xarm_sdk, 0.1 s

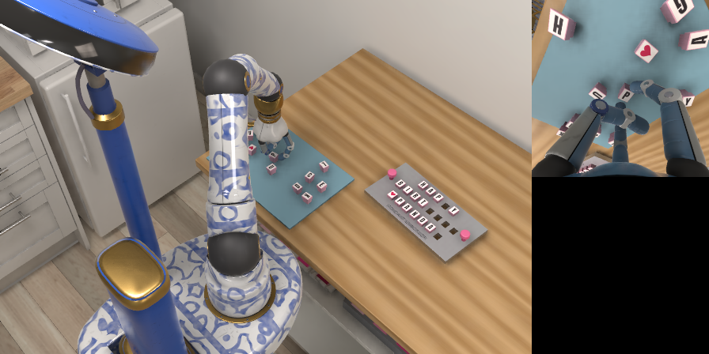R 425 305 39, 0 0 -100, 98 20 0, 36, tips 0 29 102, 21 12 147, -21 12 147. Base. Camera -415 -717 1513, 40 50 -76, 75 -66 -5
arm.set_servo_cartesian([425.1, 305.2, 38.9, -179.7, 0.1, 101.8])
arm.set_gripper_position(215)
arm.move_thumb(0.0, 28.7, 102.2)
arm.move_index(21.2, 12.3, 146.7)
arm.move_middle(-21.4, 12.5, 147.1)
base.move(0.0, 0.0, 0.0)

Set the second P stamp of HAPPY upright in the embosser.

arm.set_servo_cartesian([425.1, 305.0, 39.1, -179.8, 0.1, 101.8])
arm.set_gripper_position(199)
arm.move_thumb(0.0, 28.2, 101.5)
arm.move_index(18.2, 10.3, 146.7)
arm.move_middle(-18.3, 10.5, 147.0)
base.move(0.1, 0.0, 0.0)
